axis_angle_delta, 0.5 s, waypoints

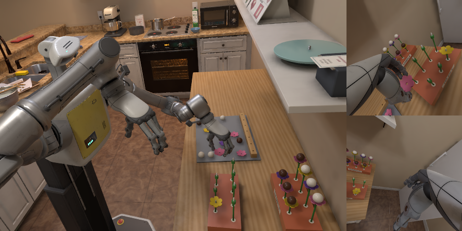R 464 -199 1348, 0 0 -100, 95 -32 0, 104, tips 9 -10 133, 25 112 135, 7 113 135, -11 113 131. L 606 183 1006, 0 0 -100, -95 30 0, 45, tips 14 -20 134, 26 -81 136, 6 -81 136, -11 -45 64. Base. Camera 754 -713 1776, -31 79 -53, 95 30 -11

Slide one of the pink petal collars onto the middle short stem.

right position: 0.0 -0.1 0.0; rotation: 0.97 0.19 0.11 0.1; thumb: 0.0 0.0 0.0; index: 0.0 0.0 0.0
left position: 0.4 -10.9 -2.7; rotation: -0.12 -0.03 -0.99 3.8; gripper: 3.0; thumb: 0.0 -0.7 -0.1; index: -0.1 0.3 0.0; middle: 0.0 0.3 0.0; ring: 0.0 0.0 0.0
base: 0.0 0.0 0.0
